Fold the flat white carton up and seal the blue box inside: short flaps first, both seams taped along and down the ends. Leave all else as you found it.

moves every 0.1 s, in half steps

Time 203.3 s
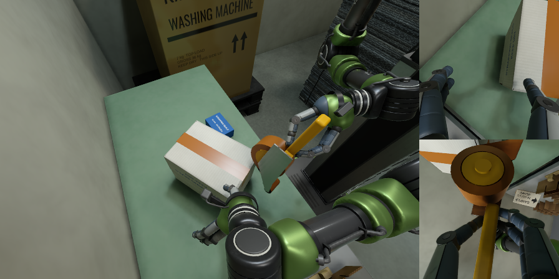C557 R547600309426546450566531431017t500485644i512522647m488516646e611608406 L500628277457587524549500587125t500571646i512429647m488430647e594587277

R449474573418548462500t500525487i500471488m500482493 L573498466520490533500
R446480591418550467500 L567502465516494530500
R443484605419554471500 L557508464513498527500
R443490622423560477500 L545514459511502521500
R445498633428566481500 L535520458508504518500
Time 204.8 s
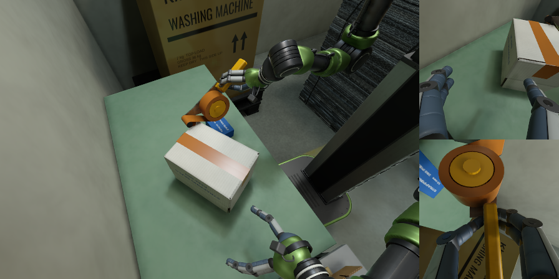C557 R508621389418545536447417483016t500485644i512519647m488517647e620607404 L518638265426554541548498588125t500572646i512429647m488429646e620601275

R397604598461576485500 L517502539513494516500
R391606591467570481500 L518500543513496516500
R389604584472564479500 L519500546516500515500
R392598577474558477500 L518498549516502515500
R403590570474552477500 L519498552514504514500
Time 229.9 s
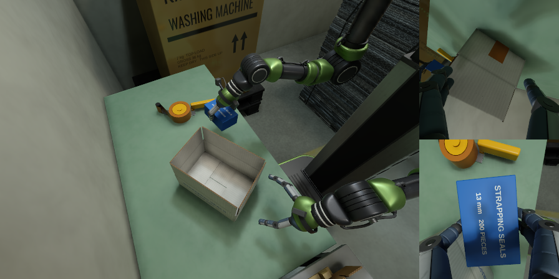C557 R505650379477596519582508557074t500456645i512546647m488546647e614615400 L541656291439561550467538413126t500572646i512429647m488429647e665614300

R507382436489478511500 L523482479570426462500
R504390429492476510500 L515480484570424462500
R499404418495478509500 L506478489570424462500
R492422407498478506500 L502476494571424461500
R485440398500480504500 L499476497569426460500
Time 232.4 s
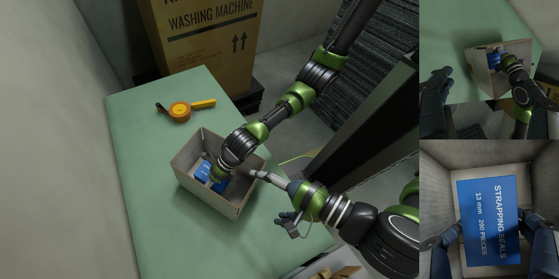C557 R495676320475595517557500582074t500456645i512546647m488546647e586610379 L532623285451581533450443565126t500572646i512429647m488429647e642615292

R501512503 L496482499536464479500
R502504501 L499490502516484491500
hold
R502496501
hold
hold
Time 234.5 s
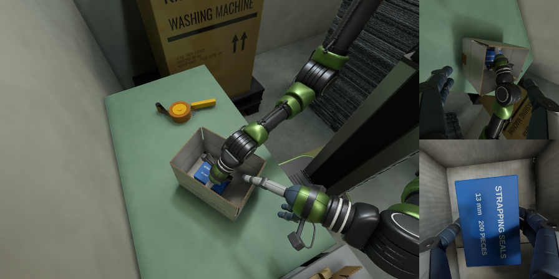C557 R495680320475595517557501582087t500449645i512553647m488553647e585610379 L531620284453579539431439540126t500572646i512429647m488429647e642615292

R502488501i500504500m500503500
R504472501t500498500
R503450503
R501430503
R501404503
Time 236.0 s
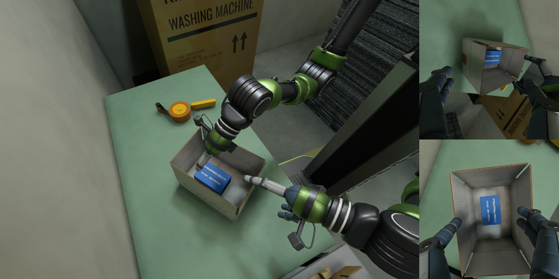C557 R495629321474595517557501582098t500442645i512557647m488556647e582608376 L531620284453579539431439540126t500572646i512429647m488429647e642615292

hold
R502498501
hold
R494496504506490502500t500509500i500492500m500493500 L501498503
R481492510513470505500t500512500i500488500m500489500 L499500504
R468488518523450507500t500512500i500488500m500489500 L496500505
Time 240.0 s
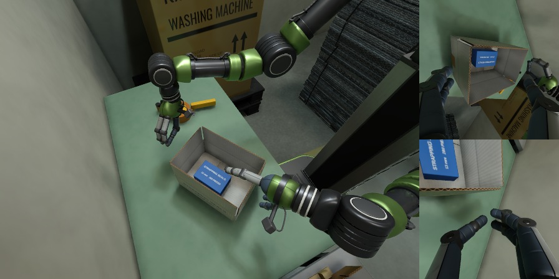C557 R457637339477573436459433438005t500488645i512511647m488510646e547590384 L521624292453579539431439540126t500572646i512429647m488429647e637615291

R508512497 L494512504
R514524492 L488528510
R519538490500502500500 L479542516
R521542489 L476548519
R522540487 L476546519
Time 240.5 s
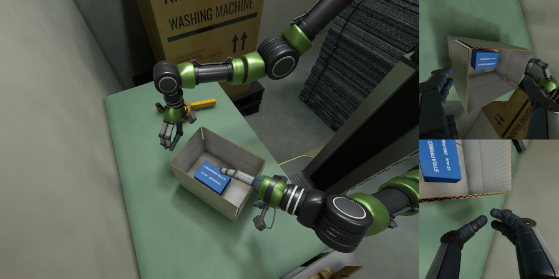C557 R460644337477573436459433438005t500488645i512511647m488510646e550592384 L517631294453579539431440540126t500572646i512429647m488429647e636614291

R522534487 L478538517
R522520487 L479524516
R525510486499498502500 L480512514
R526504482500490504500 L477506517498500499500
R527504480504480506500 L473508522497500497500
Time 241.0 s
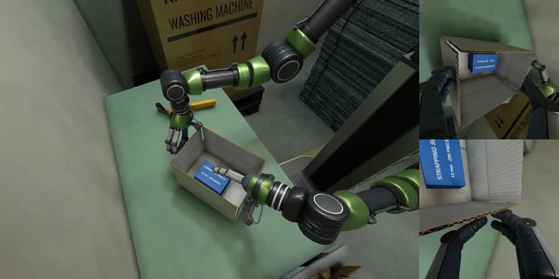C557 R465647334477573435461432437005t500488645i512511647m488510646e554595383 L512636298453580539431440540126t500572646i512429647m488429647e633614291

R527510478507474509500 L469514525495500492500
R527514478509470510500 L467520524492500488500
R526520478509468510500i500499500 L467528524489500485500m500501500
R524524477511464511500 L467532524487500482500
R521530478510464512500 L469540525484500479500i500503501m500503501
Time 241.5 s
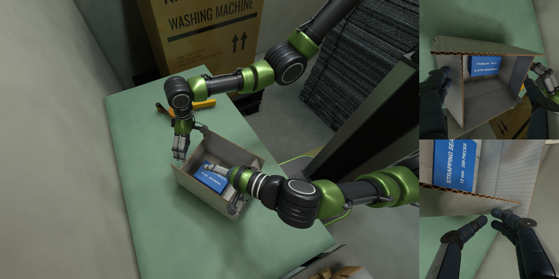C557 R469650330486576436482435427006t500488645i512512647m488510646e556596381 L505641302463587533425451544126t500572646i512426645m488426645e625612291

R518532481510464512500 L470544523483500477500i500504502m500504502
R515532484510464512500i500498499 L473550522482500474500i500505502
R512532485511464511500i500497499 L475552520480500473500m500505502
R511526487511466511500 L478554517479500471500i500505502
R511522487511466511500i500496499 L478552517477500470500
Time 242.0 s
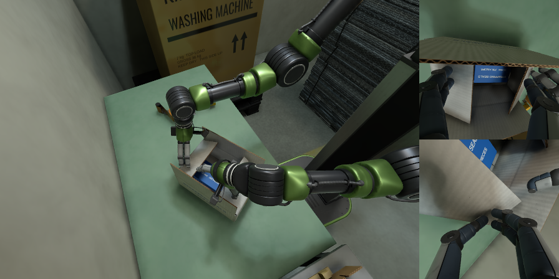C557 R471656327495579439507439421004t500490645i512512647m488510646e556595378 L500651306482597519417475550125t500572646i512430647m488430647e612608293

R511518487511468511500 L482550514477500470500
R512518485509472510500 L487548512479500471500
R512516485507476509500t500496502i500500501 L490542509482500474500
R509514486506480507500 L495536507484500479500
R505502491t500495502i500501500 L499530504
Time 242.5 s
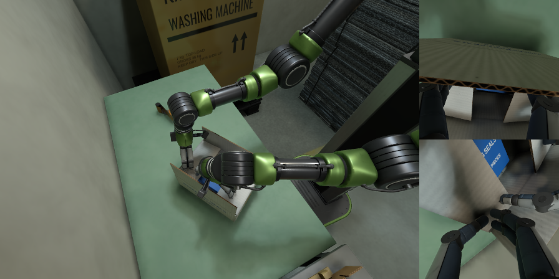C557 R473658325501583444525445420003t500490645i512510647m488510646e556595376 L497659308502600504415499552125t500572646i512429647m488430647e599601296

R501488498i500501500 L502526501496498494500m500501500
R493462506t500496502 L504520500
R487442512t500499501
R488448510t500501500 Lm500499500
R493470506t500502499
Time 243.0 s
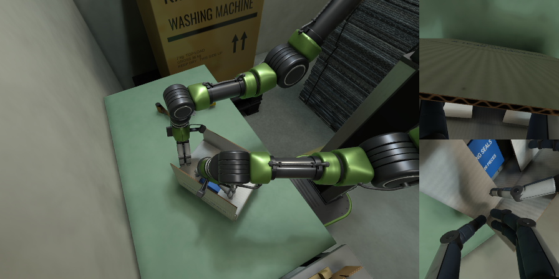C557 R471651326501583444526446420007t500486647i512510647m488510646e555595376 L497661308504600503415502552125t500572646i512429647m488430647e597599296

Rt500502499 L504508500502500501500
Lt500501499
hold
Li500503501
hold
R499494502 L504506500499500502500t500505499i500499500m500496499
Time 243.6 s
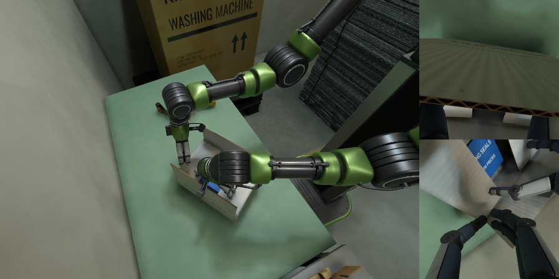C557 R471650326502583444526446420005t500488646i512510647m488510646e555594376 L497661308503600503415501552126t500572645i512429647m488429647e597599296

R492468510499498502500 L503508503493502506500t500515493i500489495m500487494
R486440520497496503500 L502510507485504511500t500525485i500478487m500480488
R496420533494488511500 L502512511478506513500t500534475i500466478m500474484
R516418542490478515500 L501512513475506516500t500530474i500467475m500476484
R544432547486472520500 L503512514473506515500t500520480i500480484m500482487
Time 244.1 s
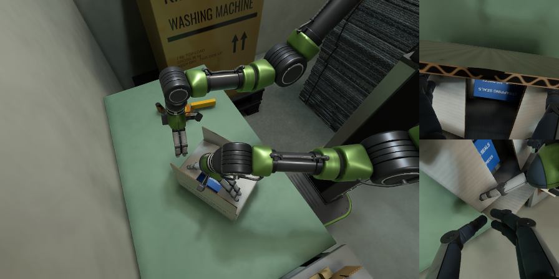C557 R469639331501581442533445424005t500488646i512510647m488510646e556596379 L496663309497600492416502554126t500608623i512397628m488401631e600601299

R564450546484468524500 L501510513472506517500i500499499m500490492
R584472543484468524500 L501512513472506517500
R597486539484468524500 L501514513475506516500t500504494m500499499
R605494538484468524500 L503516510481504510500t500503496m500502502
R608496537483468523500 L502518505t500502497i500500499m500503502
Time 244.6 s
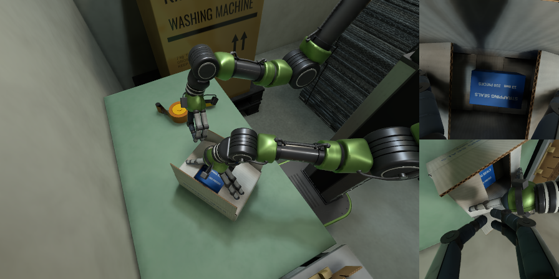C557 R486632340502575433559445440005t500488646i512510647m488510646e575608389 L495664311485596474418502557126t500611619i512396628m488391622e604603303

R606498536483468523500 L504520501t500500498i500499498m500504503
R606498536483468523500 L504524501t500499500i500499497m500505504
R604500535484468524500 L504524500t500499500m500505503
R601504532484468524500 L504524500t500498500m500505503
R583526517485470522500 Lt500498499
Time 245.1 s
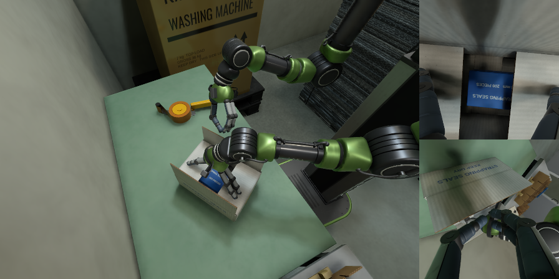C557 R508632347506567426579452463005t500488646i512510647m488510646e599615397 L495665312483595473418502558126t500605625i512399630m488397628e603603303

R563548496486472520500 L508522495m500503501
R541562481487476518500 L509520493499500497500t500503495
R525560473491482514500 Lt500508492m500501500
R505542470495488509500 Lt500510490m500500499
R489522468 Lt500511489m500499498
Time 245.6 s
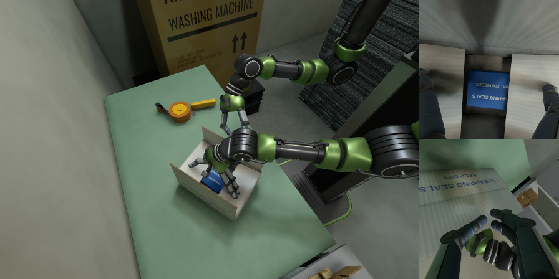C557 R517642345510562422589460480005t500488646i512510647m488510646e611615399 L495666312483595474418501558126t500597631i512399630m488400630e603603303

R479506464 Lt500512489m500498498
R476500463 Lt500513488
R476500463 L506516496t500513487m500497497
R474502460 Lt500510490
R474508460 Lt500503496m500496497
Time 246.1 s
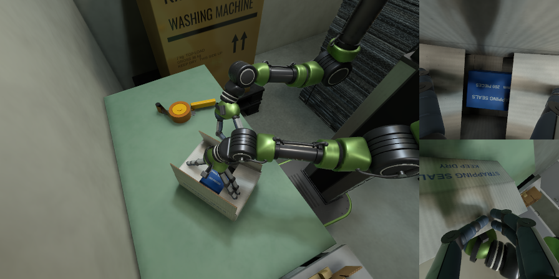C557 R513644338511562422590460481003t500491644i512510647m488510646e605615398 L495666312484595473418502557126t500607623i512399630m488400630e603603303

R474516462t500497501 Lt500503495m500496497
R468526471t500496502 Lt500500499m500496497
R464532482t500494502 Lt500499499
R459538495t500492503 Lt500499499
R457542507t500490504 Lt500497500
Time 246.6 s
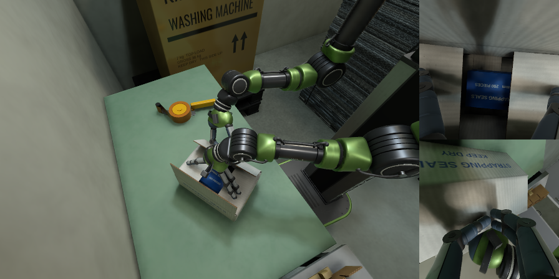C557 R506649333511561422590460482000t500494643i512510647m488510646e599615396 L494666313483595474418501558126t500604626i512399630m488395626e603603303

R456542513t500489504 Lt500501497m500501501
R460540515t500487505 Lm500502501
R466534511t500486505 Lt500508491
R473532505t500485505 Lt500509491m500503502
R480528501t500486505 Lt500510490
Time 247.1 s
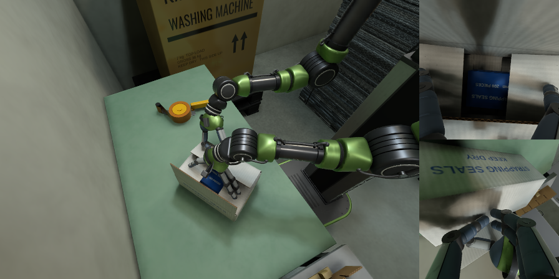C557 R499655335511561422590460482002t500492644i512510647m488510646e592614395 L495666312483595474418501558126t500597631i512399630m488397628e603603303

R489524500t500487504 Lt500511489
R496522500t500488504 Lt500512488
R498522499t500490503 Lt500512488m500501500
Lt500509490m500501500
Rt500490503 Lt500505493
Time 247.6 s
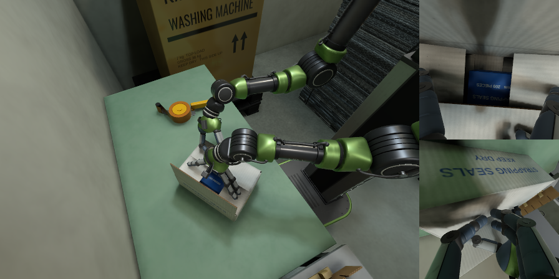C557 R496658335510561421590461482005t500489646i512510647m488510646e590613394 L495666312484595473418502557126t500605625i512399630m488398629e603603303

Rt500489503 Lt500505492
Lt500505492m500500499
Lt500505492
Lt500505491m500499499
Lt500505491
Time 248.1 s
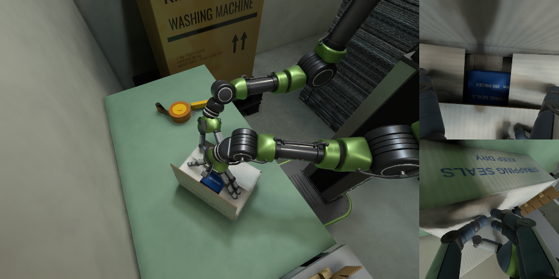C557 R496659335510561421590461482004t500489645i512511647m488510646e590613394 L495666312483595473418502558126t500604627i512399630m488399629e603603303

Rt500488504 L506508496t500495501i500506503m500507504
Rt500487504 L508486497t500487509i500512507m500513509
L507460498m500513508
L507432498501500498500t500487509i500507503m500513508
Rt500486504 L504410500503500497500t500489508i500508505m500511507
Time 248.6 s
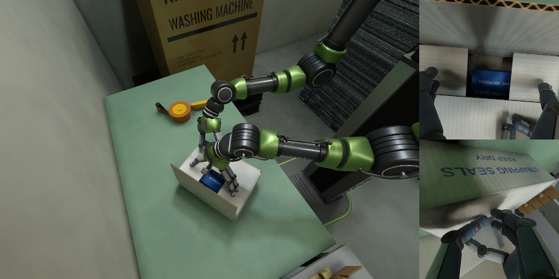C557 R496659335510561421590461482004t500490645i512511647m488510646e590613394 L496659312484595473418503558126t500590636i512411637m488412637e604603303

L501392498508502495500t500488508i500514509m500511508
L500386496512504492500t500488508i500513508m500511507
Rt500485504 L498384493515504489500t500487506i500513506m500512506
Ri500499500 L494394481518504487500t500492504i500507503m500507503
L484422453523504483500t500499500i500500501m500500501
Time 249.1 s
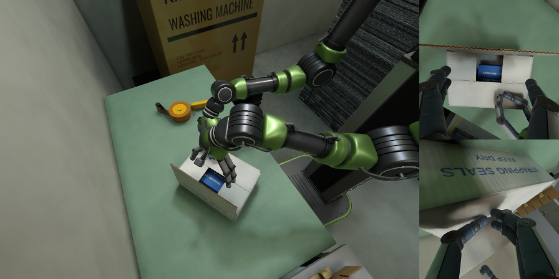C557 R496659335510561421590461482004t500489645i512511647m488510646e591613395 L495636311490598483420502560126t500574645i512427646m488425645e600601301

Rt500485504 L473456424527506480500t500497501i500502501m500504502
Rt500485504 L464482403532508478500t500487504i500510503m500512504
Ri500500499 L464500398532508478500t500497501i500504500m500505501
Rt500484504 L471524414526506482500t500493502i500505501m500504502
L480546439520504486500t500505498i500497498m500496498
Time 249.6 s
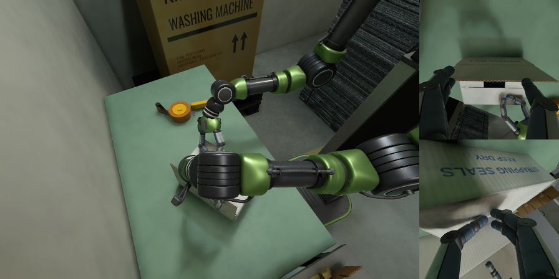C557 R496659335510561421590461482004t500490645i512511646m488510646e591613395 L489635293505600504423501564119t500567647i512432648m488431648e586591290

L491560469i500497499m500498499
Rt500483505i500499500 L501556492
Rt500492503 L511538511
Rt500501500i500498499m500497499 L519518524497500501500
Rt500505498i500496498m500495498 L522504532492500505500
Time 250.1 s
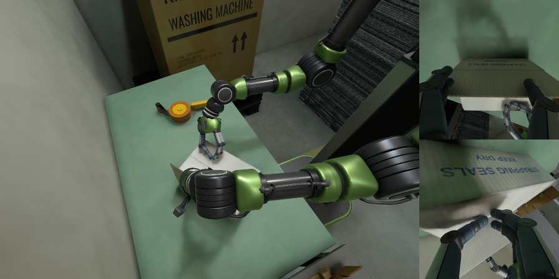C557 R496659335510561421590461482003t500490644i512511646m488509646e591613395 L490643293507600507424501564126t500572646i512429647m488429647e585590288

Ri500496499 L526500538483500511500
Rm500498499 L528500539478498513500
Rt500495502i500499501m500504502 L531504542475498514500
L532510544473498515500
Ri500499502 L533516547473500515500
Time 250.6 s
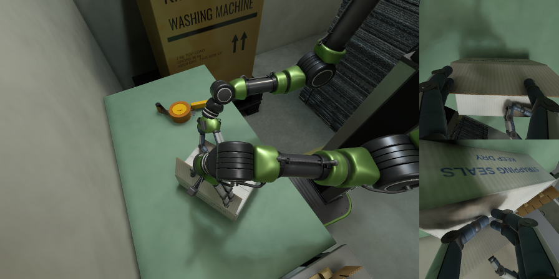C557 R496659335511561421590460482002t500491644i512511646m488509646e590613394 L495644300496599490422503562126t500572646i512429647m488429647e595598294

L533522547473500515500
Rt500496502i500498502 L531528542473498515500
Rt500496502 L527536536472498517500
Rt500496502 L522542527472498517500
Rt500496502 L514546518474498518500
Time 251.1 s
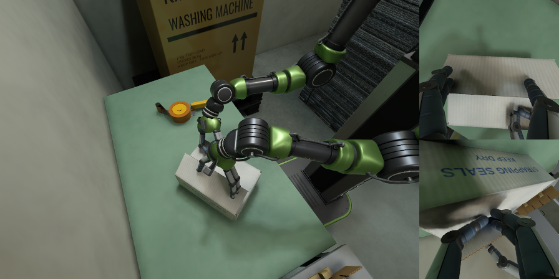C557 R496659335511561421590460482003t500490645i512510647m488510647e590613394 L500650307484594471420505560126t500573645i512429647m488429647e607605301

Rt500496502 L509548510475498516500
R506516500t500495502 L505546504477498517500m500501500
L506540502480502518500t500499500
Ri500499500 L509528504487510523500
Rt500494502 L516518504494522528500m500503501
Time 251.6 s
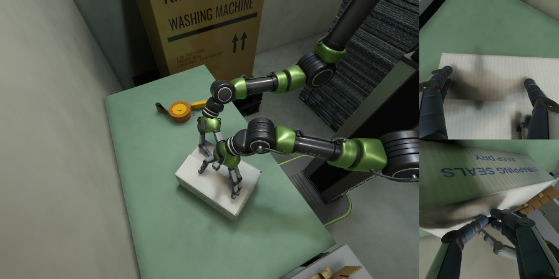C557 R496659335511561421590460482003t500490645i512511647m488510647e590613394 L501656308471586459421503561126t500572645i512429647m488426645e614608303

L521508506500532528500m500504501
R506516500502500501500i500499500 L524502505503540525500m500505502
Rt500493502 L525502503506544519500m500505502
L525504503503546516500m500505502
Rt500492502i500499500 L525506503499546513500m500505502
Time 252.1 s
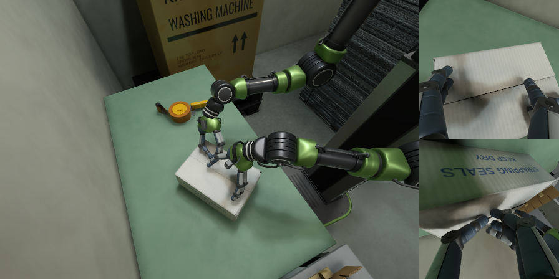C557 R496659335510560421590461482003t500490645i512510647m488510647e590613395 L505656310449581471442492581126t500572645i512429647m488429646e628613299

L525510503498546512500
L523514500494546511500
R506514500t500492503 L525518501491548507500
R506512500 L524522498487546506500
R506508500t500491503 L524526498485544505500
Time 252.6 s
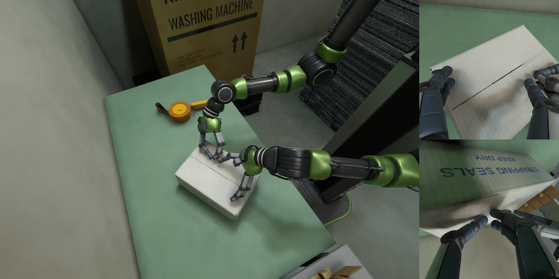C557 R496658335510560421590461482004t500489645i512510647m488510647e590613395 L510657311438576483471498596125t500572645i512429647m488431647e635614297

R504504500 L520530497483540504500m500501500
R504502500 L517530496484532503500m500500501
Rt500492503i500501500 L510526495491522501500m500499500
R502504501
hold
